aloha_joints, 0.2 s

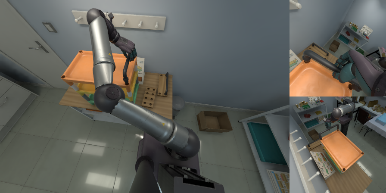R joints -75 62 -85 50 28 106 102, 508 330 547, 14 5 -99, 7 -100 -4, 17, tips 15 27 124, 21 60 125, 4 59 125, -13 58 122, -28 57 110. Torso joints 872. Base. Camera 7 166 959, 48 6 -88, 14 -99 0
[-1.303, 1.082, -1.479, 0.875, 0.490, 1.845, 1.784, 0.18, 0.015, 0.027, 0.124, 0.021, 0.060, 0.125, 0.004, 0.059, 0.125, -0.013, 0.058, 0.122, -0.028, 0.057, 0.110, 0.872, 0.000, 0.000, 0.000]

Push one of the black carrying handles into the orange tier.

[-1.309, 1.081, -1.479, 0.891, 0.496, 1.829, 1.791, 0.02, 0.013, 0.040, 0.121, 0.021, 0.054, 0.124, 0.004, 0.055, 0.124, -0.012, 0.056, 0.121, -0.027, 0.057, 0.110, 0.872, 0.000, 0.000, 0.000]
